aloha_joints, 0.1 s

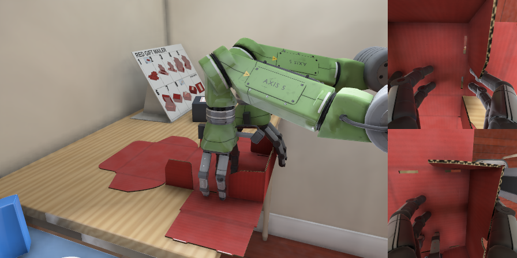R joints -19 3 62 37 127 143 -38, 495 -42 27, -15 0 -99, -99 -2 15, 109, tips 19 -59 148, 18 66 148, -18 65 148, -18 -53 149. L joints -13 6 51 47 48 -132 -28, 550 86 17, 1 -1 -100, -1 100 -1, 69, tips 18 41 147, 18 -44 147, -18 -42 147, -18 42 146. Torso joints 646. Base. Camera 379 621 357, 37 -86 -35, -92 -39 -3
[-0.231, 0.107, 0.896, 0.824, 0.844, -2.296, -0.493, 0.55, 0.018, 0.041, 0.147, 0.018, -0.044, 0.147, -0.018, -0.042, 0.147, -0.018, 0.042, 0.146, -0.327, 0.046, 1.087, 0.650, 2.211, 2.501, -0.661, 0.86, 0.019, -0.059, 0.148, 0.018, 0.066, 0.148, -0.018, 0.065, 0.148, -0.018, -0.053, 0.149, 0.646, 0.000, 0.000, 0.000]

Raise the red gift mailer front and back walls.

[-0.226, 0.110, 0.898, 0.815, 0.843, -2.306, -0.495, 0.43, 0.018, 0.036, 0.147, 0.018, -0.033, 0.147, -0.018, -0.038, 0.147, -0.018, 0.038, 0.146, -0.326, 0.062, 1.055, 0.638, 2.222, 2.487, -0.652, 0.81, 0.019, -0.058, 0.149, 0.018, 0.058, 0.150, -0.018, 0.057, 0.150, -0.018, -0.053, 0.150, 0.645, 0.000, 0.000, 0.000]
